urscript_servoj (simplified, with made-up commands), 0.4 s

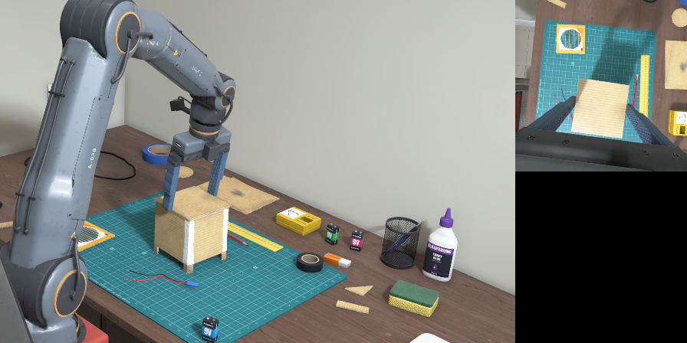R joints -15 17 106 13 54 -79, 606 188 150, 2 19 -98, 100 -7 1, 119. Torso joints 502. Camera -585 -998 937, 71 59 -39, 67 -74 8
servoj([-0.2564, 0.2986, 1.8450, 0.2191, 0.9389, -1.3733])
rq_move(18)
set_torso([0.502])

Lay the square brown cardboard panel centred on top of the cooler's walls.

servoj([-0.2569, 0.3007, 1.8474, 0.2199, 0.9348, -1.3740])
rq_move(0)
